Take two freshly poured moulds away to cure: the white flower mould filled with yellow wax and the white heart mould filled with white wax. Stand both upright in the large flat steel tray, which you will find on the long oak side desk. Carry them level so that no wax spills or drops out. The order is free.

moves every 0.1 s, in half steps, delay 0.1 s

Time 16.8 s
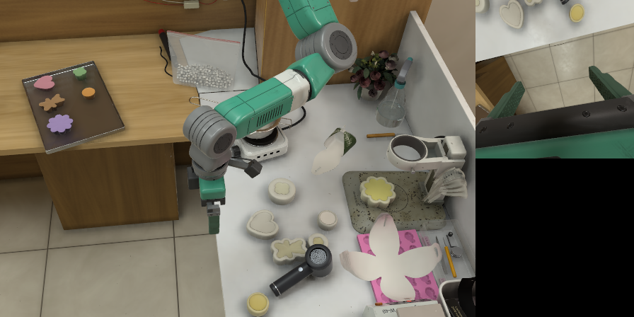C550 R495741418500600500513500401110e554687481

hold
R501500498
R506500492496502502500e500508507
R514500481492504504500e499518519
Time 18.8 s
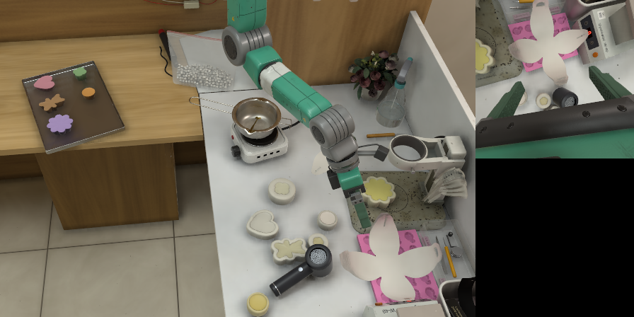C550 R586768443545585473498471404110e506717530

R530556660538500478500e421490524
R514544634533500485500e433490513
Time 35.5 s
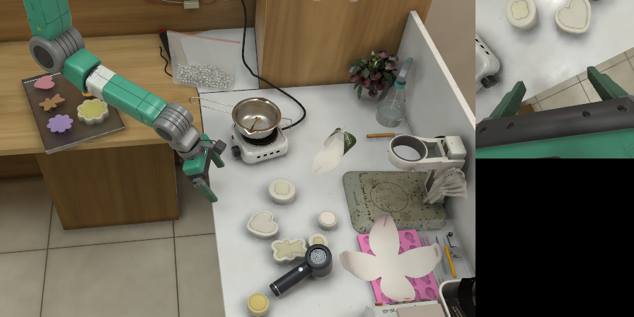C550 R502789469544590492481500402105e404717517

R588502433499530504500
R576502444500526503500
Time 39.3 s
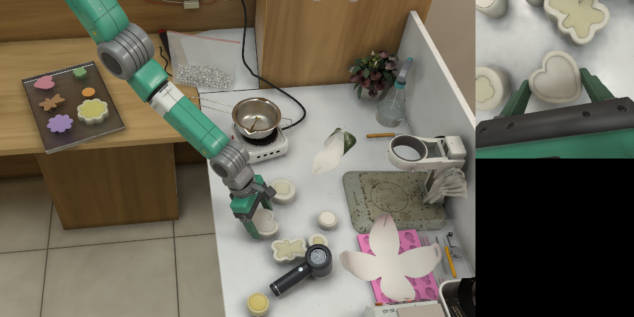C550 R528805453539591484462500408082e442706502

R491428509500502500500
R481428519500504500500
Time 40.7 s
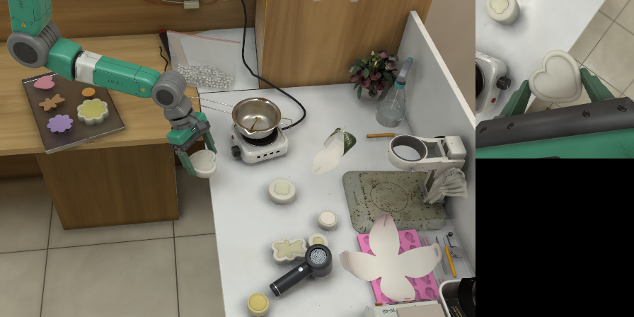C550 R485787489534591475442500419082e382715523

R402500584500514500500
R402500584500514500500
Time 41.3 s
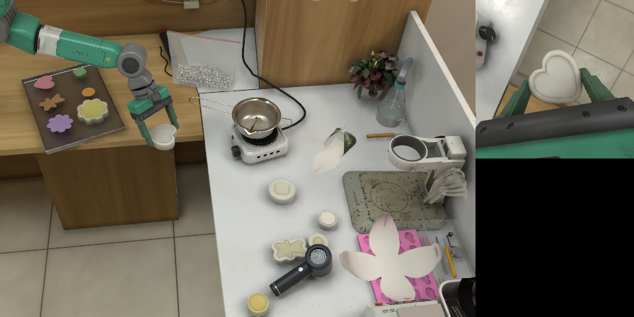C550 R454788516530591470429500430082e354702534

R402504584500514500500
R402506584500514500500
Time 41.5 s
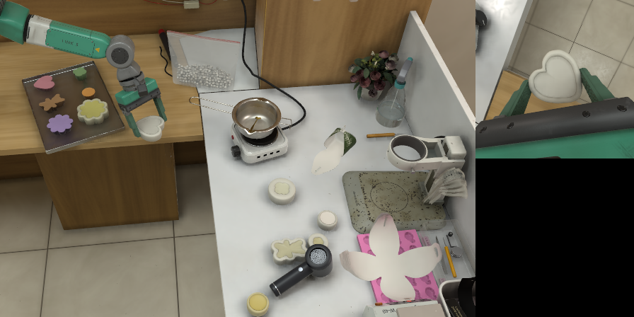C550 R444788524528590468425500433082e348696539

R404506584500514500500
R403508583500516500500
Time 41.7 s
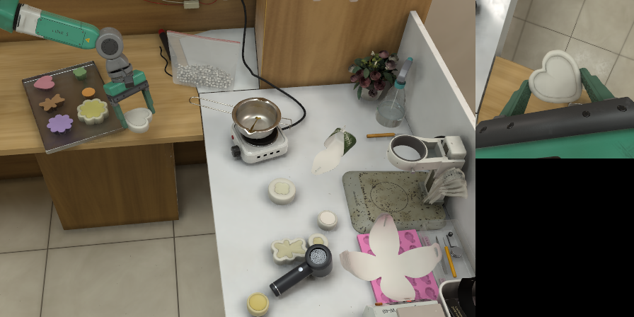C550 R435789532527590467422500437082e344691543

R402508584500516500500
R400508586502516501500e468454526
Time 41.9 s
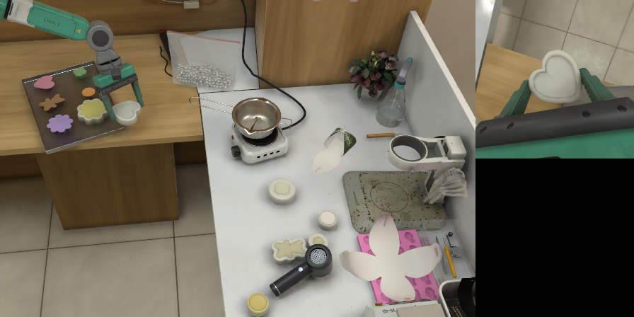C550 R428789537526590466420500440082e342688546

R402508587502514501500e472476487
R402508584500514500500e479498455
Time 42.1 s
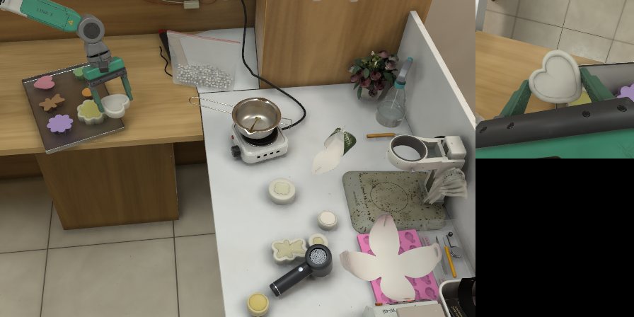C550 R416790548523591465416500446082e337682549

R402508584500514500500e488512445
R403508583500516500500e497514460
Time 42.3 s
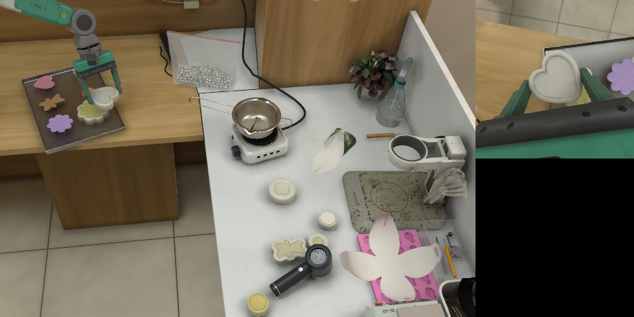C550 R407791556522591463414500449082e336683543

R407510581500516500500e506516475
R410510576500514503500e507508498
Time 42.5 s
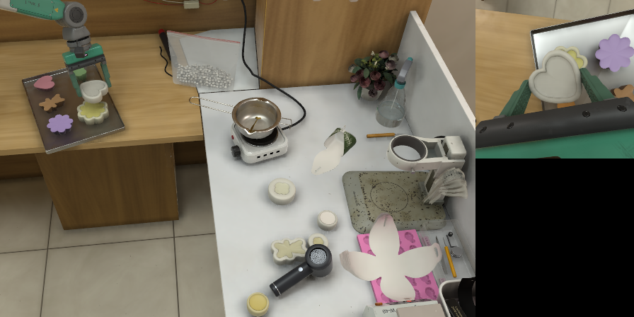C550 R400791562520590463412500453082e336684541

R420508566500512503500
R437506553502510501500
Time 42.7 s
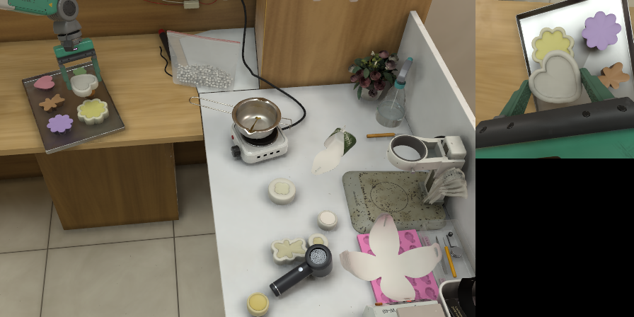C550 R391792569519590461410500457082e337685540

R456504540500508500500
R471502526
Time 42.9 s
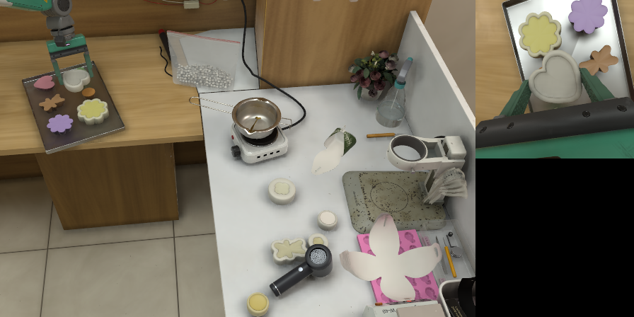C550 R385793575517591461408500460082e337684543

R485500514
hold
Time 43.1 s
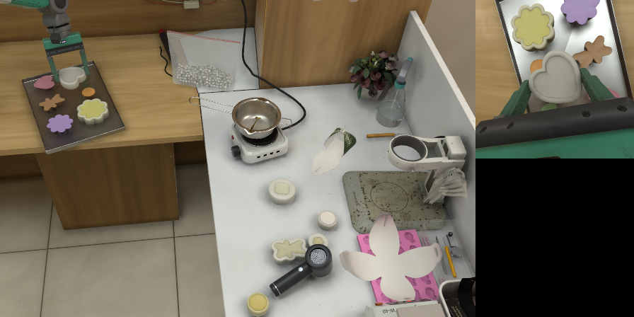C550 R381793578516590461408500462082e337684545

hold
hold
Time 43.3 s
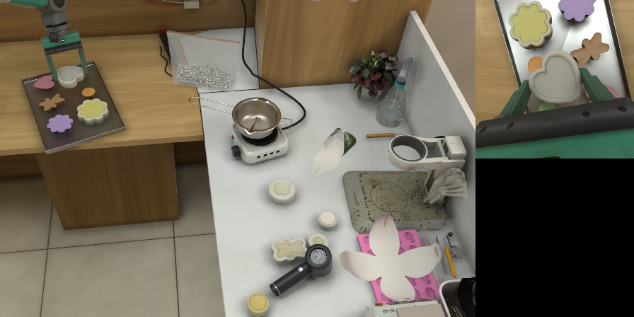C550 R381793578516591461407500462082e337684545

hold
R498510503
R495522506
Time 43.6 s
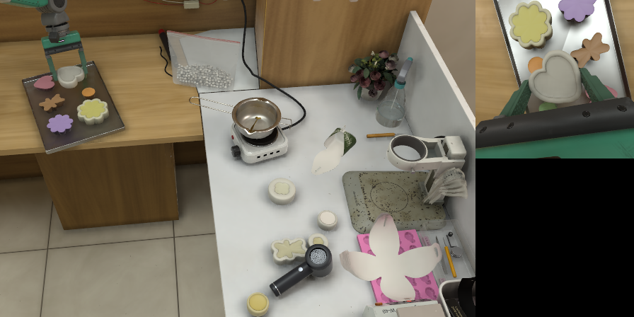C550 R381793578516591461407500462082e337684545

R493538510
R491548509
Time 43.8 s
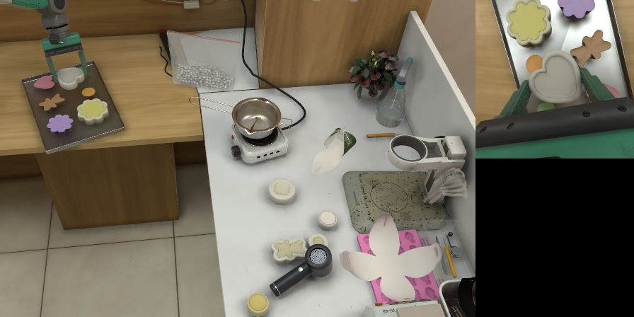C550 R380796579516590460407500462082e338685545

R492552507
R496548505
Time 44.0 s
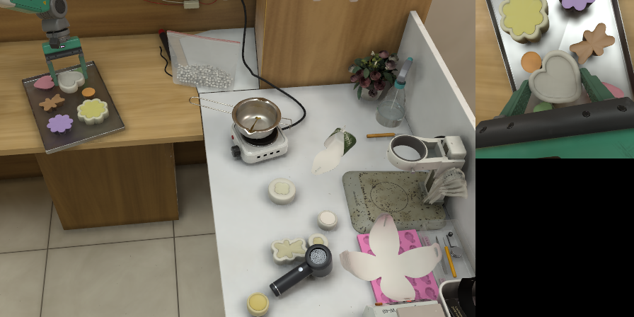C550 R379801580516590460408500462082e341687547

R499536502
R500524500
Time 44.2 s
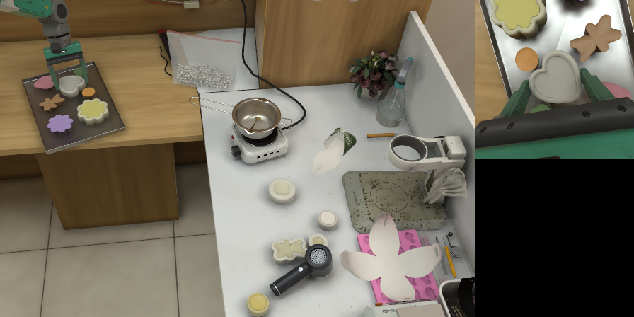C550 R379806580516590460408500462082e345691548

R500512500
hold
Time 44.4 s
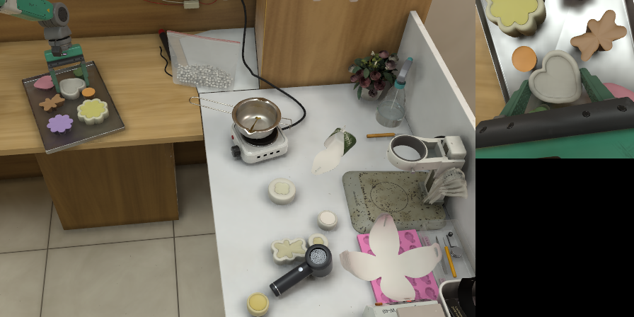C550 R379808580516590460407500462082e346691548

hold
R500500500
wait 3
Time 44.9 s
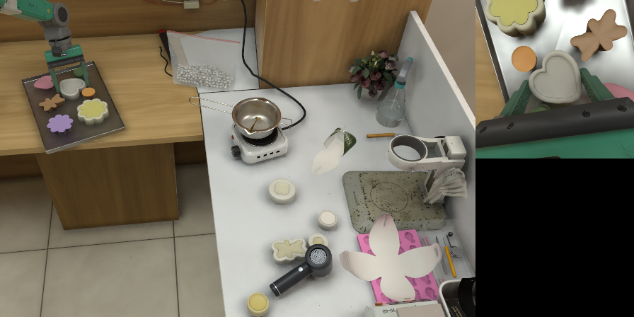C550 R379807580516590461407500462082e346691548

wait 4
R500500500500500500511
hold
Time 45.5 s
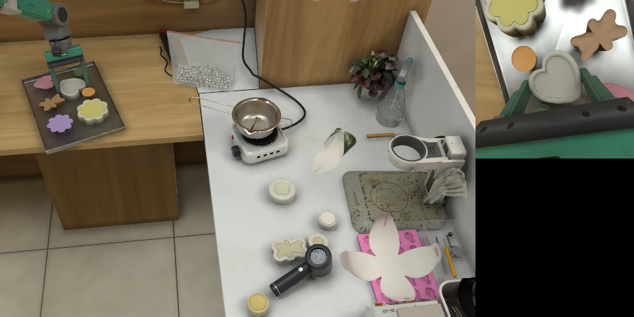C550 R379807580516590461407500462082e346691548

R499502502
hold
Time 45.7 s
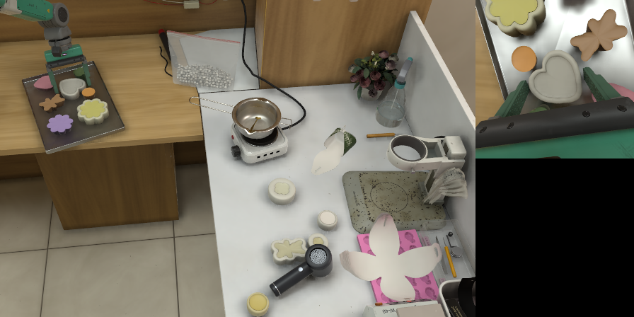C550 R379808580516590461407500462093e346691548

hold
R500494500
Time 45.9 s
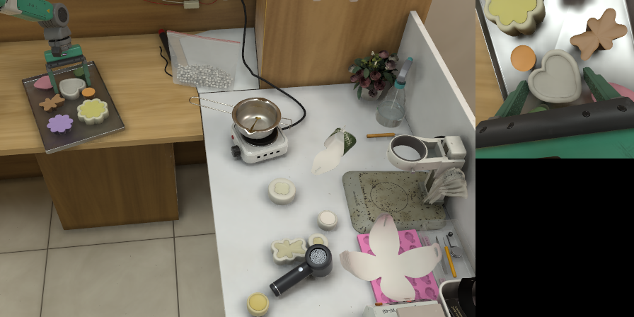C550 R379808580516590461407500462093e346691548

R500482500
R499462502
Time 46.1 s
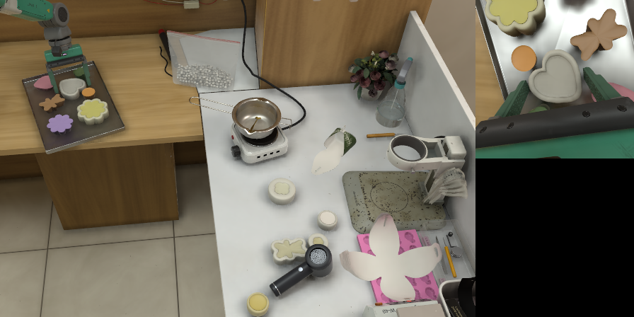C550 R379807580516590461407500462093e346691548

R498442503
R495424511
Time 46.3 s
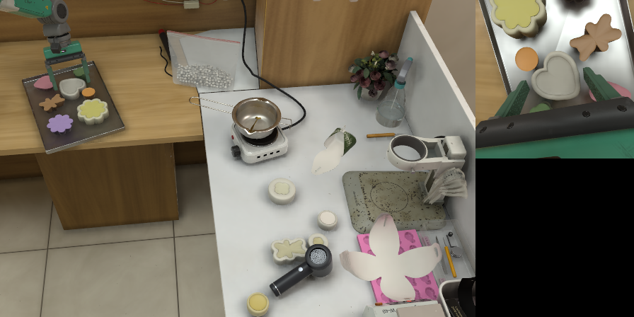C550 R379801580516591461407500462093e342688547

R491412523500500500517e462466485
R488410531e474484474
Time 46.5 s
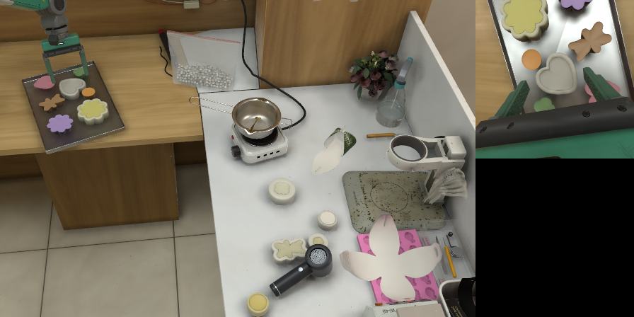C550 R378793582516591461407500462094e338684546

R486420532e486496472
R490438527e493500483
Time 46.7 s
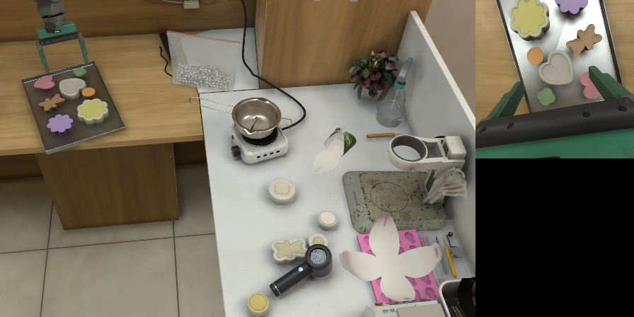C550 R377787584516591461407500462110e337684544

R492456521e499500492
R496476512e501502496
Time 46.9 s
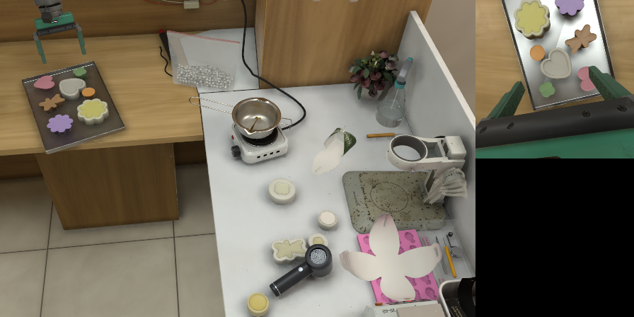C550 R376780587516591461407500462110e336683542

Re501502498
hold
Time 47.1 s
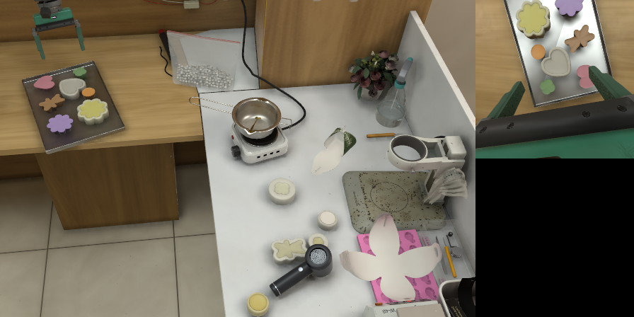C550 R376779588516591461407500462110e336683542

hold
hold
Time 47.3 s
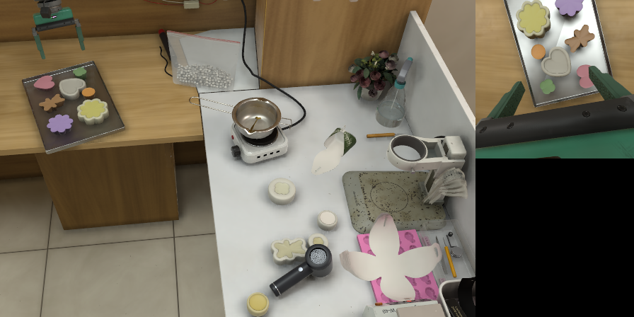C550 R376779588516591461407500462110e336684542

hold
hold
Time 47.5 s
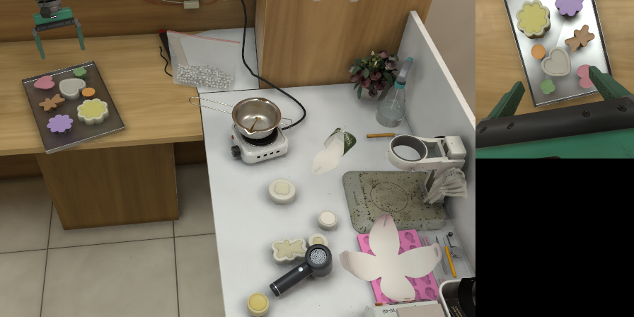C550 R376779588516591461407500462110e336684542

hold
hold
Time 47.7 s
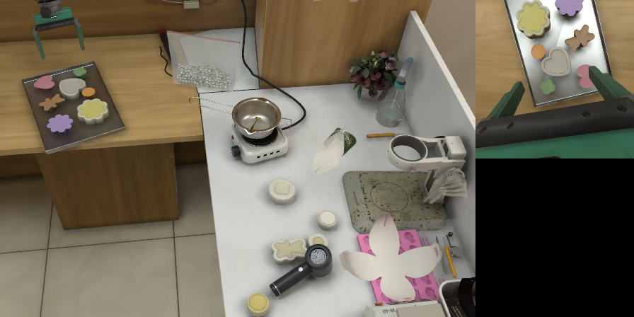C550 R376779588516591461407500462110e336684542

hold
hold
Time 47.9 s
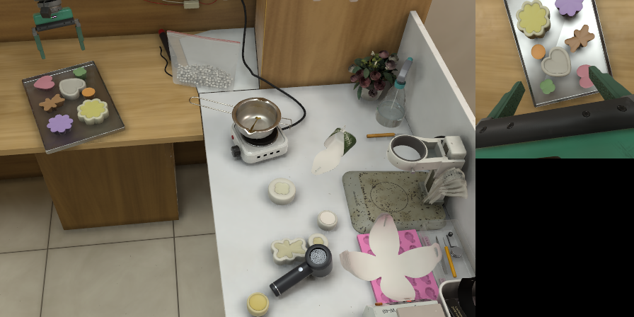C550 R376779588516591461407500462110e336684542

done
